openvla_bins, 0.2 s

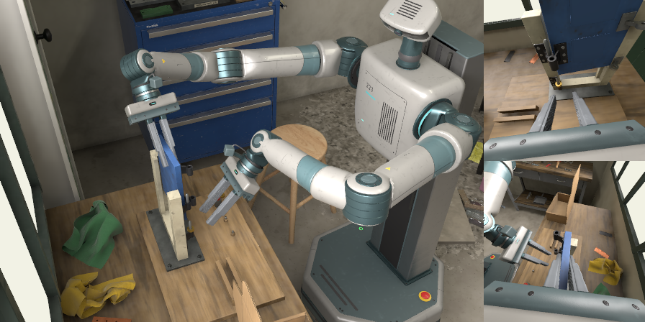R -187 0 1470, 31 95 6, -89 31 -32, 16. L -93 148 1575, -62 74 28, -41 -60 69, 41. Base. Camera 1274, -1 -75 -66

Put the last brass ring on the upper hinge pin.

128 134 134 128 128 128 0 133 107 157 125 114 117 91 128 128 128
